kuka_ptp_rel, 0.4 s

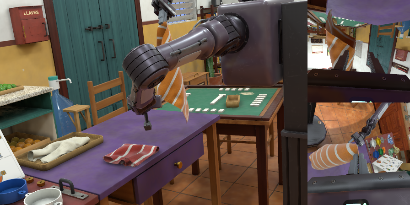R joints 130 35 -108 78 -71 76 157, 481 -69 1297, -30 69 -66, 19 72 67, 2. L joints 55 81 -93 124 7 17 58, 445 112 1000, 46 -86 -23, 88 47 1, 48. Torso joints 753. Base. Camera -427 1213 1341, 60 -77 -24, -80 -59 -11

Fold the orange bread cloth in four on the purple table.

R: PTP_REL {A1 -0.52, A2 0.03, A3 0.51, A4 -0.49, A5 -0.55, A6 0.15, A7 1.00}
R: GRIP(0.0)
L: PTP_REL {A1 -2.37, A2 -0.17, A3 -1.09, A4 2.40, A5 4.76, A6 -5.00, A7 -0.94}
L: GRIP(44.5)
